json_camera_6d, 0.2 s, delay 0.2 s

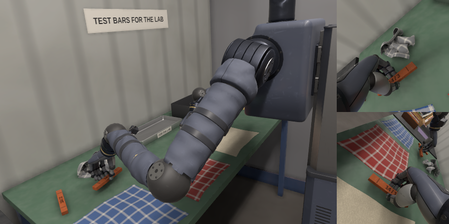R 115 136 1129, 9 95 31, -60 30 -74, 15, tips 16 32 125, 21 62 126, 4 61 125, -13 60 122, -28 58 109. L -227 240 905, 9 95 31, 81 11 -57, 15, tips 16 -32 125, 21 -62 125, 4 -61 125, -12 -59 122, -28 -58 109. Base. Camera 530, -9 -95 -31
{"right": {"position": [0.115, 0.136, 1.129], "rotation": [0.795, 0.122, -0.594, -0.600, 0.301, -0.741], "gripper": 0.015, "thumb": [0.016, 0.032, 0.125], "index": [0.021, 0.062, 0.126], "middle": [0.004, 0.061, 0.125], "ring": [-0.013, 0.060, 0.122], "little": [-0.028, 0.058, 0.109]}, "left": {"position": [-0.227, 0.240, 0.905], "rotation": [0.577, -0.305, 0.758, 0.812, 0.113, -0.573], "gripper": 0.015, "thumb": [0.016, -0.032, 0.125], "index": [0.021, -0.062, 0.125], "middle": [0.004, -0.061, 0.125], "ring": [-0.012, -0.059, 0.122], "little": [-0.028, -0.058, 0.109]}, "base": [0.000, 0.000, 0.000]}

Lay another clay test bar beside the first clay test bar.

{"right": {"position": [0.120, 0.123, 1.134], "rotation": [0.729, 0.152, -0.667, -0.678, 0.288, -0.676], "gripper": 0.000, "thumb": [0.015, 0.050, 0.119], "index": [0.020, 0.052, 0.122], "middle": [0.004, 0.055, 0.123], "ring": [-0.013, 0.057, 0.121], "little": [-0.028, 0.059, 0.109]}, "left": {"position": [-0.221, 0.219, 0.904], "rotation": [0.577, -0.305, 0.758, 0.812, 0.112, -0.573], "gripper": 0.000, "thumb": [0.015, -0.050, 0.119], "index": [0.020, -0.053, 0.122], "middle": [0.004, -0.055, 0.123], "ring": [-0.013, -0.057, 0.121], "little": [-0.028, -0.058, 0.109]}, "base": [0.000, 0.000, 0.000]}
